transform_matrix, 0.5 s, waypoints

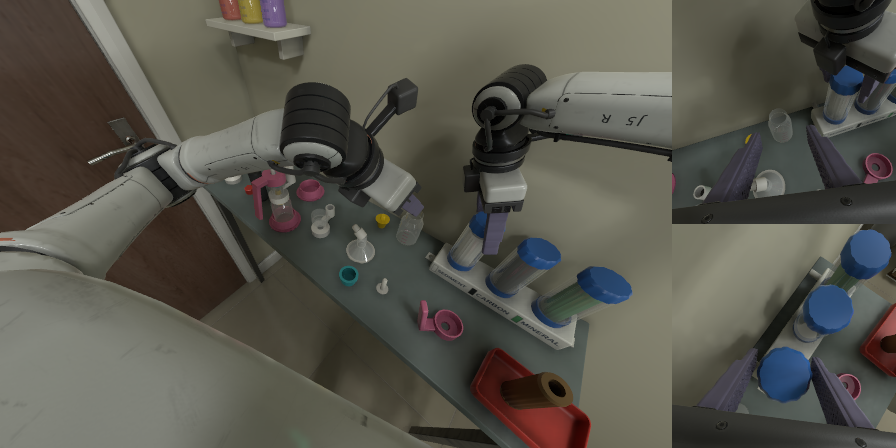R 529 -131 155, 6 -34 -94, -99 -16 0, 71. L 481 47 222, 61 -33 -72, -48 -88 0, 60. Base. Camera 142 32 507, 61 27 -75, 40 -92 0
right matrix: 0.154 -0.986 0.057 0.529 -0.928 -0.164 -0.336 -0.131 0.340 -0.001 -0.940 0.155; gripper: 0.071
left matrix: 0.631 -0.477 0.612 0.481 -0.343 -0.879 -0.332 0.047 0.696 0.000 -0.718 0.222; gripper: 0.060
base: 0.000 0.000 0.000

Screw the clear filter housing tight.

right matrix: 0.891 -0.317 0.326 0.535 -0.298 -0.949 -0.107 -0.126 0.343 -0.002 -0.939 0.156
left matrix: 0.628 -0.482 0.611 0.481 -0.345 -0.876 -0.337 0.046 0.697 0.001 -0.717 0.222
